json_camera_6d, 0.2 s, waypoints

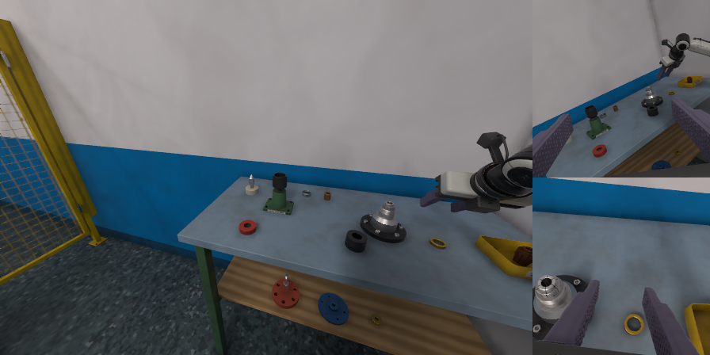R 478 74 489, 28 36 89, 92 16 -35, 57. L -241 44 122, 76 -20 62, 64 43 -64, 128. Camera 398, 0 -92 -40
{"right": {"position": [0.478, 0.074, 0.489], "rotation": [0.268, -0.920, 0.286, 0.923, 0.160, -0.351], "gripper": 0.057}, "left": {"position": [-0.241, 0.044, 0.122], "rotation": [0.145, -0.880, -0.453, 0.639, 0.433, -0.636], "gripper": 0.128}}

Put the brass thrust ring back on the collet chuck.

{"right": {"position": [0.497, 0.109, 0.490], "rotation": [0.354, -0.906, 0.234, 0.853, 0.210, -0.478], "gripper": 0.057}, "left": {"position": [-0.241, 0.044, 0.122], "rotation": [0.145, -0.880, -0.453, 0.640, 0.432, -0.635], "gripper": 0.128}}
